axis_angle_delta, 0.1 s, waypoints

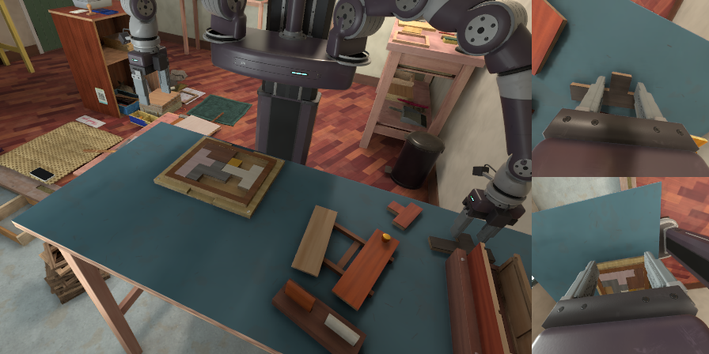R 280 -313 1005, 0 0 -100, -99 11 0, 81. L 357 579 849, 1 -1 -100, -6 100 -1, 53. Base. Camera 941 182 1372, -75 -17 -64, -28 96 8

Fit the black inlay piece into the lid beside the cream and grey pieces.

right position: 0.0 0.0 0.0; rotation: 0.58 0.80 -0.15 0.7
left position: 0.0 0.0 -0.8; rotation: 0.55 0.56 0.62 0.8
base: 0.0 0.0 0.0
